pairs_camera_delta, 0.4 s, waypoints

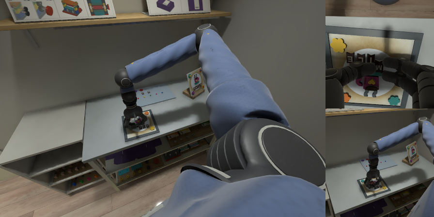R -177 118 822, 1 72 69, -94 24 -24, 11, tips 0 -18 159, 15 14 160, -15 15 160. Camera 1494, 0 -72 -69

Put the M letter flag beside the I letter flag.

position x=-1 y=+8 z=+1 rotation rx=+0.0 ry=+0.2 rz=+0.2 grip=-3 thumb thumb_x=+0 thumb_y=+2 thumb_z=-1 index index_x=+0 index_y=-3 index_z=-1 middle middle_x=+0 middle_y=-1 middle_z=-1
